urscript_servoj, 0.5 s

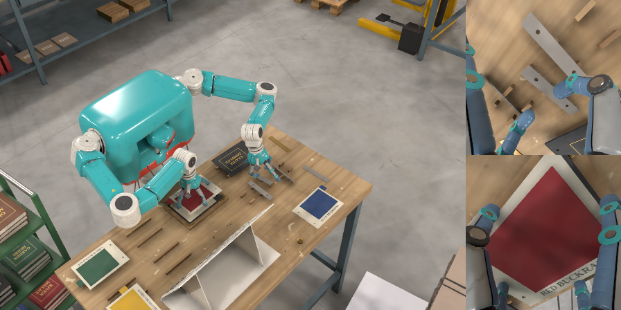R joints 80 32 -71 116 83 -89 -78, 339 -38 62, 2 6 -100, -100 5 -1, 124, tips 0 -69 123, 82 0 119, 0 68 124, -78 0 121. L joints 66 51 -55 108 -109 99 -29, 477 221 77, 18 7 -98, -7 -99 -9, 33, tips 0 23 111, 95 0 110, 0 -23 111, -95 0 110. Torso joints 429. Base. Camera 1313 -795 1494, -50 50 -71, 74 67 -4
servoj([1.3988, 0.5575, -1.2377, 2.0307, 1.4402, -1.5493, -1.3637]) # right
rq_move(5) # right
set_thumb([0.000, -0.069, 0.123]) # right
set_index([0.082, 0.000, 0.119]) # right
set_middle([0.000, 0.068, 0.124]) # right
set_ring([-0.078, 0.000, 0.121]) # right
servoj([1.1492, 0.8950, -0.9522, 1.8864, -1.9091, 1.7211, -0.5144]) # left
rq_move(187) # left
set_thumb([0.000, 0.023, 0.111]) # left
set_index([0.095, 0.000, 0.110]) # left
set_middle([0.000, -0.023, 0.111]) # left
set_ring([-0.095, 0.000, 0.110]) # left
set_torso([0.429])
set_base([0.000, 0.000, 0.0000])

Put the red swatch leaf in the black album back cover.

servoj([1.3783, 0.5521, -1.2589, 2.0265, 1.4099, -1.5335, -1.3673]) # right
rq_move(35) # right
set_thumb([0.000, -0.039, 0.126]) # right
set_index([0.078, 0.000, 0.121]) # right
set_middle([0.000, 0.026, 0.125]) # right
set_ring([-0.075, 0.000, 0.122]) # right
set_thumb([0.000, 0.024, 0.111]) # left
set_index([0.096, 0.000, 0.109]) # left
set_ring([-0.096, 0.000, 0.109]) # left
set_base([0.000, 0.000, -0.0001])
